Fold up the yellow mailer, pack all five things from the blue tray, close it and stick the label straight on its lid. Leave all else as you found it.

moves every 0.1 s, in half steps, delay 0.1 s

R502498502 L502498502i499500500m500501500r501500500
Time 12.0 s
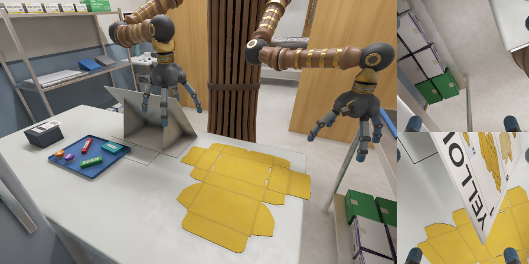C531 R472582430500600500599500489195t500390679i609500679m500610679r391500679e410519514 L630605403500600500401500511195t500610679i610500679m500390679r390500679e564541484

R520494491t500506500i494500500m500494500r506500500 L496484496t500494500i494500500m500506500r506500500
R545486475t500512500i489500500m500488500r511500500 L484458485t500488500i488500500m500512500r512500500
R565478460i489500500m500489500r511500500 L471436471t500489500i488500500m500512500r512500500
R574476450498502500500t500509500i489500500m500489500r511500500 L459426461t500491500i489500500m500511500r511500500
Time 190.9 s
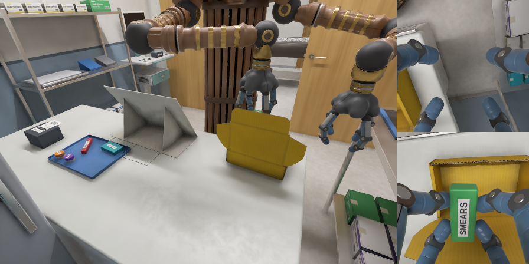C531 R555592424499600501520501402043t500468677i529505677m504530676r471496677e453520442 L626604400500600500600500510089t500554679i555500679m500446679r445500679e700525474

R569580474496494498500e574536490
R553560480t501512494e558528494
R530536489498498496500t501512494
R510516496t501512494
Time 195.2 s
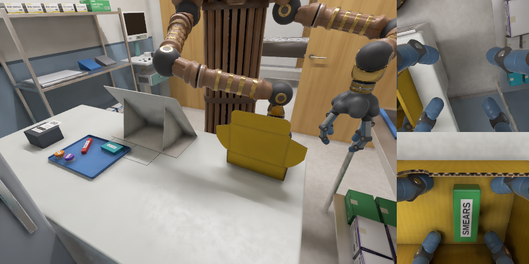C531 R567633409500600500524500403107t500435679i562500679m500561679r438499679e471539443 L626604400500600500600500510089t500554679i555500679m500446679r445500679e700525474

Ri510500500m499507500
Rt500499500i501500500m499500500r499501500
Rt500507499i491500499m500490499r510501499
Rt500513499i482500498m500482498r518501498
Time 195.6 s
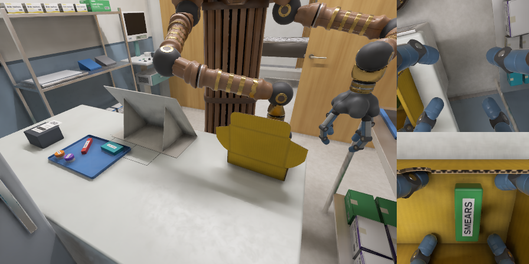C531 R567633409500600500524500403117t500430679i567500678m500567679r431499679e471539443 L626604400500600500600500510089t500554679i555500679m500446679r445500679e700525474

R500496502t500517498i477500496m500477496r524501496
R500488502i486500497m500487497r516501497
R500468504t500503500i499500500m500499500r503501500
R500440506t500496502i512500503m500512503r490500503
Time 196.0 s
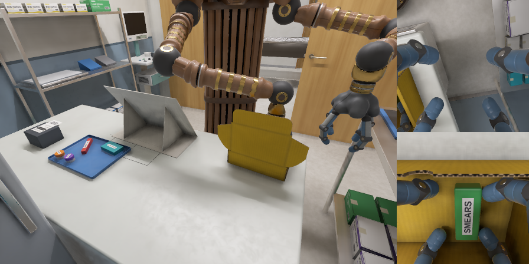C531 R567632409500600500524500403080t500446677i546500675m500546675r453500676e471539443 L626604400500600500600500510089t500554679i555500679m500446679r445500679e700525474

R506420516t500489502i518500503m500518503r483500503e498466490
R517412533t500490501i516500502m500516502r485500502e504458488
R513408546e500454488
R492402550t500497500e480456493
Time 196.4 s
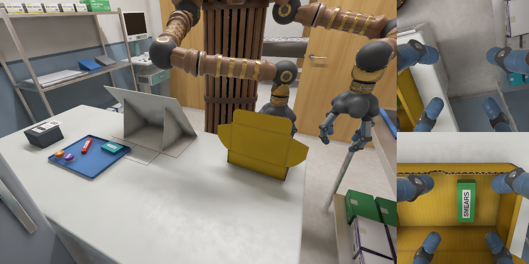C531 R570614414500600499524499403107t500436679i563500678m500563679r437500679e470532441 L626604400500600500600500510089t500554679i555500679m500446679r445500679e700525474

R463396545r498500500e454456499
R441394534e440450504
R427392526e434444508
R425392524e434446512
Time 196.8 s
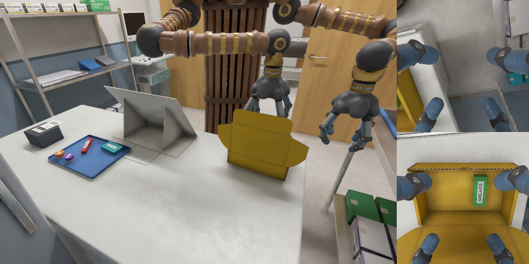C531 R561592422501600499524499403111t500435679i566500679m500566679r435500679e460521441 L626604400500600500600500510089t500554679i555500679m500446679r445500679e700525474

R425392524e436446516
R425394524e437450520
R421396522e431450526
R415400519e429450530
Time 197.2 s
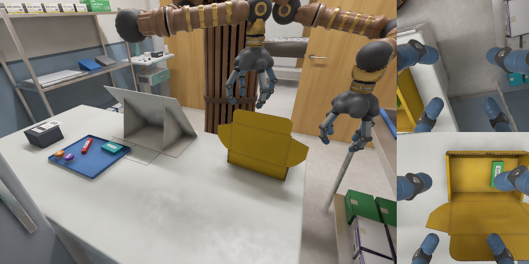C531 R545569427501600499524499403111t500435679i566500679m500566679r435500679e444509445 L626604400500600500600500510089t500554679i555500679m500446679r445500679e700525474

R402414509e423458540 Le496502494
R388432499e414474551
R380456488e408456563
R373482476e408456571
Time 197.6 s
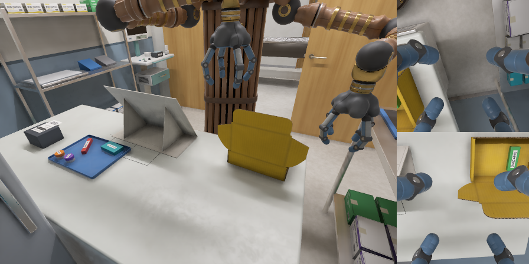C531 R524552428501600499524499403111t500435679i566500679m500566679r435500679e426500454 L626604400500600500600500510089t500554679i555500679m500446679r445500679e700525474

R373504468e416486571
R375520462e430514564
R377528458e440524560
R379530458e446530558
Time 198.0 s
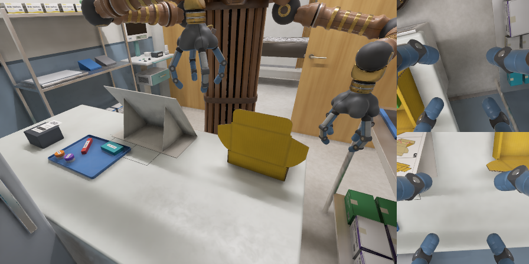C531 R497554420501600500524500403111t500435679i566500679m500566679r435500679e408496470 L626604400500600500600500510089t500554679i555500679m500446679r445500679e700525474

R379532460e452528556
R379532460e460522551
R379532460e467518543
R381532460e475520537
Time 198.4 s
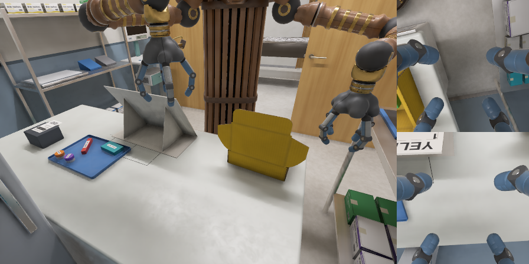C531 R470561411501600500524500403111t500435679i566500679m500566679r435500679e397502483 L626604400500600500600500510089t500554679i555500679m500446679r445500679e700525474

R381534464e477520537
R379542474e477524539
R382550490e475524545
R386562510e474534553
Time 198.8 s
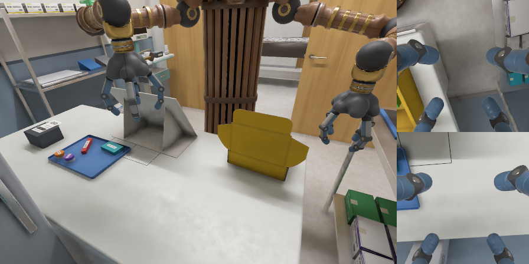C531 R444570404501600501524500403111t500435679i566500679m500566679r435500679e390506492 L626604400500600500600500510089t500554679i555500679m500446679r445500679e700525474

R393564525e472536563
R403572545e474542567
R414576559e474544577
R422578568e477540583
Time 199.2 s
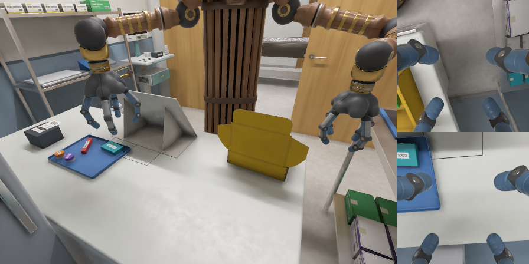C531 R424583409501600500524500403111t500435679i566500679m500566679r435500679e384514507 L626604400500600500600500510089t500554679i555500679m500446679r445500679e700525474

R426578574e481538585
R428580576e486540580
R430578574e490536578
R432574570
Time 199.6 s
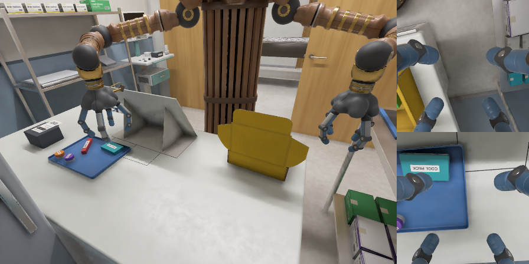C531 R407601425500600500524500403111t500435679i566500679m500566679r435500679e380523526 L626604400500600500600500510089t500554679i555500679m500446679r445500679e700525474

R440564562
R455550547
R473528531
R492510512
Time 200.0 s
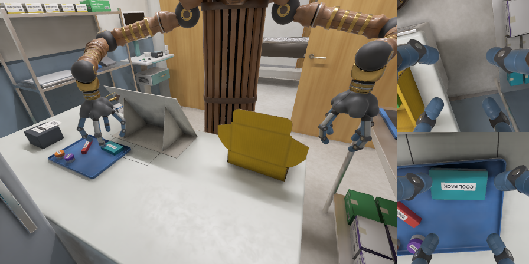C531 R393616439501600500524500403111t500435679i566500679m500566679r434500679e379529541 L626604400500600500600500510089t500554679i555500679m500446679r445500679e700525474

R500500504
hold
hold
hold
hold
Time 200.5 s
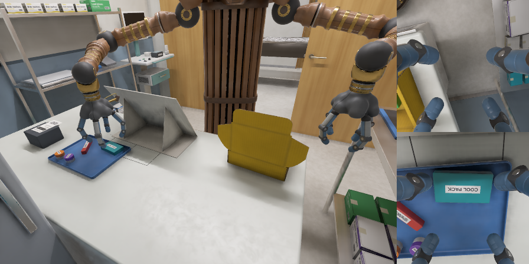C531 R393617439500600500524500403111t500435679i566500679m500566679r435500679e379530542 L626604400500600500600500510089t500554679i555500679m500446679r445500679e700525474

R504498502
hold
hold
hold
R506526508500502500500t500505500i495500500m500495500r505500500
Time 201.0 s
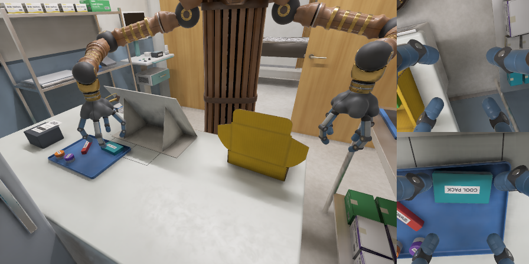C531 R393617439500600500524500403111t500435679i566500679m500566679r435500679e379530542 L626604400500600500600500510089t500554679i555500679m500446679r445500679e700525474

R512554514500504500500e508528500
R512558512e508528498
R506542504t500502500i497500500m500496500r504500500e506520496
R498528496t500507499i490500499m500490499r510500499
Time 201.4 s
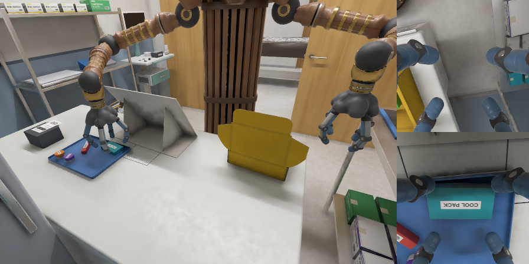C531 R395627441500600500522500402103t500439679i562500679m500561679r439500679e380535543 L626604400500600500600500510089t500554679i555500679m500446679r445500679e700525474

R492516488t500501500i499500500m500499500r501500500
R487508480t500499500r498500500
R487504478
R494508486
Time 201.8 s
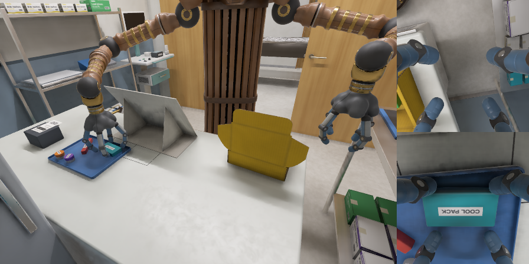C531 R392630438500600500522500402098t500441679i559500678m500559679r441500679e381537540 L626604400500600500600500510089t500554679i555500679m500446679r445500679e700525474

R498514498
R500510504m500501500
hold
R502498502
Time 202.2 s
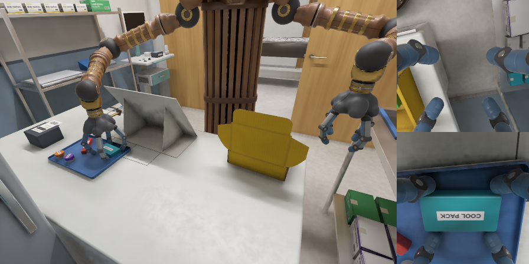C531 R392633437500600500522500402100t500440679i560500679m500560679r440500679e382538538 L626604400500600500600500510089t500554679i555500679m500446679r445500679e700525474

hold
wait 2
Rt500505500i495500500m500495500r505500500
Rt500511500i489500500m500489500r511500500
Rt500512500i488500500m500488500r512500500
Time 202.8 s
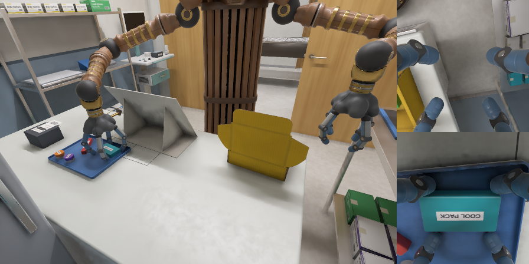C531 R392633437500600500522500402100t500440679i560500679m500560679r440500679e382538538 L626604400500600500600500510089t500554679i555500679m500446679r445500679e700525474

Rt500511500i489500500m500489500r512500500
Rt500504499i494500499m500494499r506500499
Rt500508497i488501496m500487496r514499496
Rt500513495i481501493m501480493r520499493
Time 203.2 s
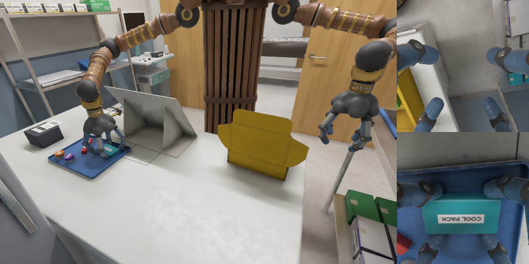C531 R392633437500600500522500402081t500450679i550499679m500551679r449501680e382538538 L626604400500600500600500510089t500554679i555500679m500446679r445500679e700525474

Rr520498493
Rt500511496i484504495m504484495r518496494
Ri486507496m506487496r517493494
Ri487509496r517491494
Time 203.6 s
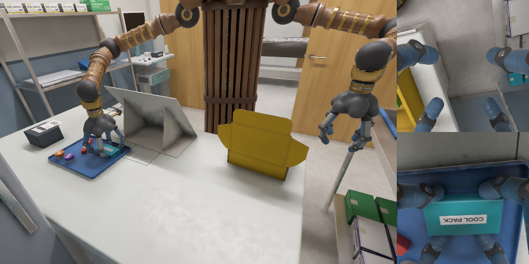C531 R392633437500600500522500402072t500453678i546495677m496545677r452504678e382538538 L626604400500600500600500510089t500554679i555500679m500446679r445500679e700525474

hold
Ri487510496m507487496r517490494
hold
Ri487511496m508487496r517488494
hold
R500484502i487511496m509487496r517487494
R500462502
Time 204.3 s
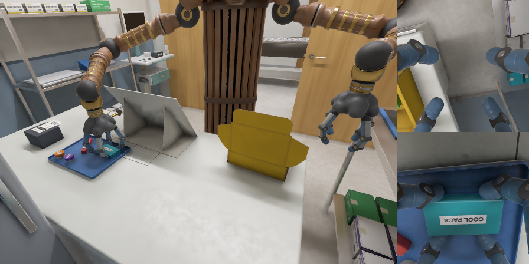C531 R392633437500600500522500402073t500453678i546496677m496545677r452504678e382538538 L626604400500600500600500510089t500554679i555500679m500446679r445500679e700525474

R502434500i487513496m510487496r517486494
R506410498e486450496
R520396489m511487496r517486494
R539392475
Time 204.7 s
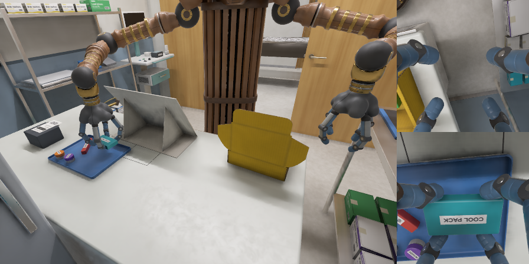C531 R392617436500600500522500402073t500453678i546497677m496546677r452503678e380532539 L626604400500600500600500510089t500554679i555500679m500446679r445500679e700525474

R559394460i487514495m512487495e496454448
R569396452e500450434
R574398448e506448422
R576398448m513487495e510452422
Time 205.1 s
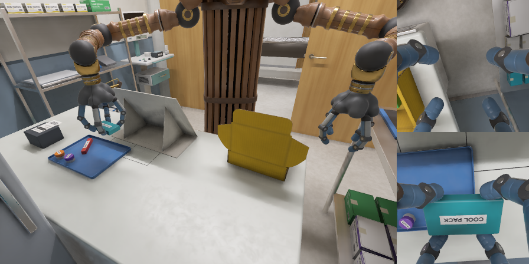C531 R403598428500600500522500402073t500453678i546497677m496546677r452503678e379521530 L626604400500600500600500510089t500554679i555500679m500446679r445500679e700525474

R578398450e514450422
R581400453e518454423
R589406463m514487495e522456425
R601416477e524458429
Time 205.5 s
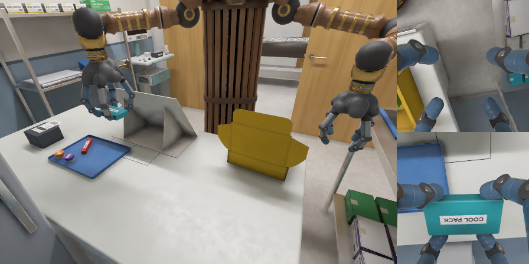C531 R422573416500600500522500402073t500453678i546497677m497546677r452503678e381510514 L626604400500600500600500510089t500554679i555500679m500446679r445500679e700525474

R612432495e524464435
R620448512e524476443
R625464530e523480451
R625482546e524490451
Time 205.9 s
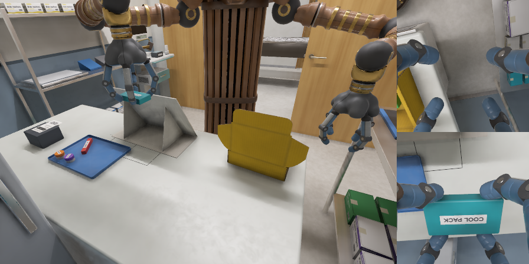C531 R447560415499600500522500402073t500453678i546497677m497546677r452503678e386501501 L626604400500600500600500510089t500554679i555500679m500446679r445500679e700525474

R624494554e525496453
R622496556e528496449
R622498558e536500441
R624496556e544498433
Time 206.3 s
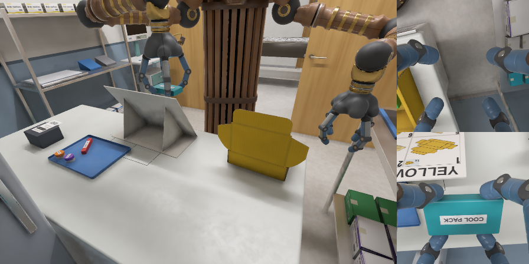C531 R474558427499600499522500402073t500453678i546497677m497546677r452503678e391499491 L626604400500600500600500510089t500554679i555500679m500446679r445500679e700525474

R624502556502498498500e552500426
R624506554e560498422
R625516546e571506416
R625530534e585514411
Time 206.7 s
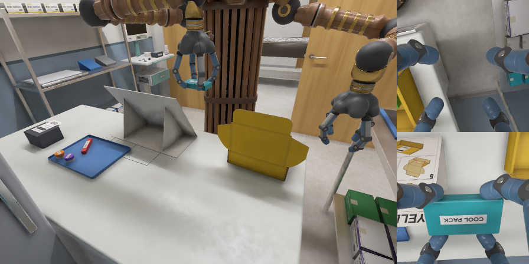C531 R498559437499600500522500403073t500453678i546497677m497546677r452503678e402497475 L626604400500600500600500510089t500554679i555500679m500446679r445500679e700525474

R621550518e589528415
R612568503500498496500e592540425
R600584489e586550439
R587594475e582558449
